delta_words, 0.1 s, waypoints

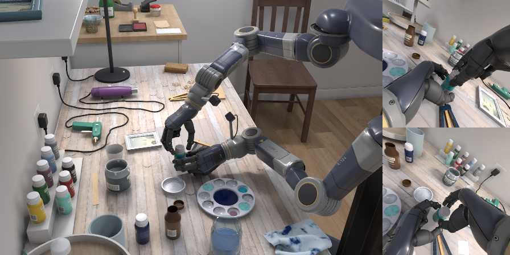R -23 691 993, 6 98 -16, -93 0 -37, 38, tips 16 20 124, 24 74 126, 7 73 125, -10 40 66, -21 39 59. L -19 733 989, -84 41 37, 44 9 90, 44, tips 15 -17 124, 23 -76 126, 6 -76 125, -10 -40 66, -22 -39 59. Camera 768, 1 53 85, 100 -2 0

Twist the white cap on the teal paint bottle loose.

R right 0 tipaway 0 open 1t500500500i500500500m500500500r500501499l501500500 L right 0 open 1t501500500i500500500m500500500r500499499l500500499
